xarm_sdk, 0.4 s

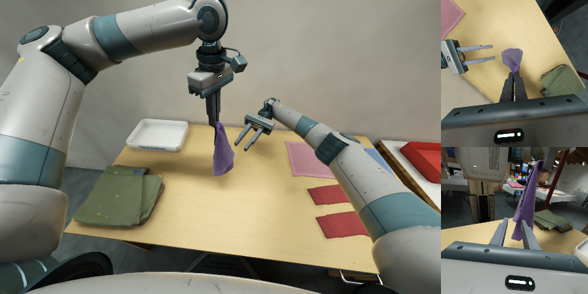R 556 -44 1019, -82 54 -21, 55 84 0, 36. L 514 63 1168, 0 0 -100, -84 54 0, 4. Base. Head 5 48. Camera 136 7 1472, 66 6 -75, 9 -100 0
right.set_servo_cartesian([555.9, -44.1, 1019.1, 179.5, -78.1, 147.2])
right.set_gripper_position(240)
left.set_servo_cartesian([514.3, 62.6, 1167.5, 179.8, 0.1, -122.6])
left.set_gripper_position(27)
base.move(0.0, 0.0, 0.0)
head.move(5.1, 48.0)

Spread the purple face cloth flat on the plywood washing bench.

right.set_servo_cartesian([523.5, -20.8, 1012.4, 179.1, -78.0, 149.5])
left.set_servo_cartesian([513.7, 62.1, 1168.0, 179.8, 0.1, -122.8])
left.set_gripper_position(7)
